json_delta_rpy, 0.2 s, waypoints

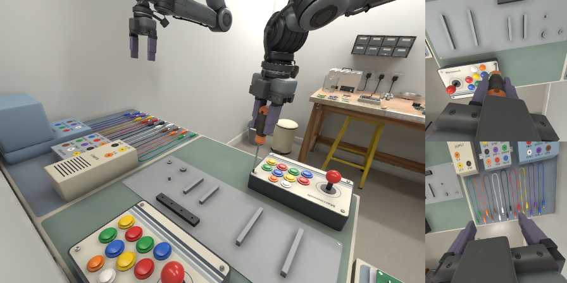R 275 -290 325, 17 0 -99, 0 -100 0, 94. L 309 235 204, 4 -4 -100, -32 -95 3, 32. Base. Camera 753 401 400, -71 -52 -48, -60 80 4

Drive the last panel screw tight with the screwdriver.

{"right": {"position": {"x": 0.1, "y": 0.0, "z": -0.1}}, "left": {"position": {"x": -0.7, "y": 0.4, "z": 0.2}, "rotation": {"roll": 0.5, "pitch": 0.2, "yaw": -28.5}, "grip": 0.25}, "base": {"forward": 0.0, "left": 0.1, "turn_left": 0.0}}
